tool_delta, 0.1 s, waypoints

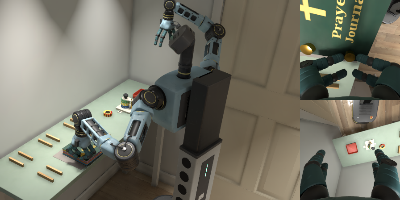R 147 688 1981, 0 100 0, -69 0 -72, 112, tips 19 -66 131, 19 66 131, -19 66 131, -19 -66 131. L -239 1071 1338, -3 100 -8, 93 0 -36, 22, tips 19 19 108, 19 -19 109, -19 -14 106, -19 13 106. Base. Camera 1104, 4 48 88, 100 -8 0

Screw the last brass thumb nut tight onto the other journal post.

R500499500500500500500t500500500i500500500m500500500r500500500 L509516498491500391503t500501501i500499500m500495502r500507502 B500500500
